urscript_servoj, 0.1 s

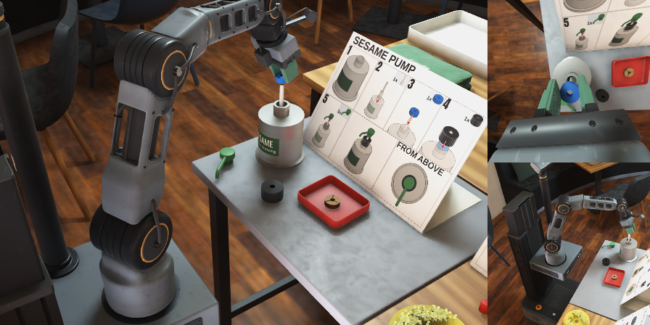R joints -26 13 86 -9 59 -159, 533 200 232, 39 4 -92, 13 -99 1, 31. Torso joints 343. Base. Camera -174 -798 885, 41 69 -60, 86 -52 -1
servoj([-0.4469, 0.2262, 1.5053, -0.1504, 1.0376, -2.7727])
rq_move(171)
set_torso([0.343])
set_base([0.000, 0.000, 0.0000])

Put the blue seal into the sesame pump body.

servoj([-0.4484, 0.2247, 1.5193, -0.1526, 1.0261, -2.7679])
rq_move(255)
set_base([0.000, 0.000, -0.0002])
